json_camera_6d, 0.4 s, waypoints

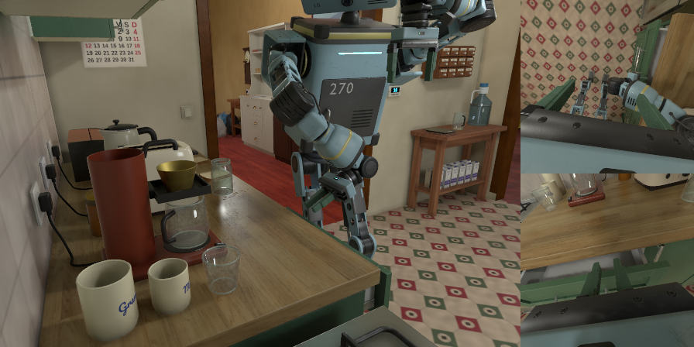R 154 95 997, -78 57 -25, -47 -28 84, 23. L 399 -256 899, 3 95 30, -95 12 -29, 110. Camera 1215, -3 -95 -30
{"right": {"position": [0.154, 0.095, 0.997], "rotation": [-0.406, -0.771, -0.491, -0.470, -0.285, 0.835], "gripper": 0.023}, "left": {"position": [0.399, -0.256, 0.899], "rotation": [0.311, 0.278, -0.909, -0.950, 0.119, -0.289], "gripper": 0.110}}

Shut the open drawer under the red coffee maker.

{"right": {"position": [0.181, 0.148, 1.064], "rotation": [-0.387, -0.794, -0.469, -0.448, -0.283, 0.848], "gripper": 0.008}, "left": {"position": [0.399, -0.256, 0.899], "rotation": [0.311, 0.278, -0.909, -0.950, 0.118, -0.289], "gripper": 0.110}}
